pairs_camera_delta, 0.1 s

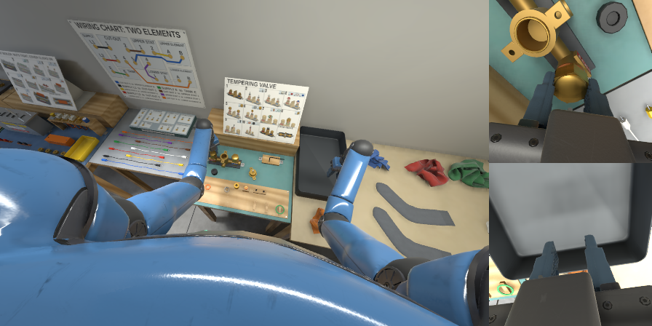R 448 59 820, 0 50 87, 98 16 -9, 36. L -188 -60 957, 0 50 87, -83 48 -28, 39. Base. Head 11 60. Camera 882, 0 -50 -87

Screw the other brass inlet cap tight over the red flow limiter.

R: position x=+0 y=+0 z=+0 | L: position x=+1 y=+0 z=-2 rotation rx=+0.0 ry=+0.7 rz=+1.2 grip=+13 | base forward=+0 left=+0 turn_left=+0.0 | head pan=-0.1 tilt=+0.0
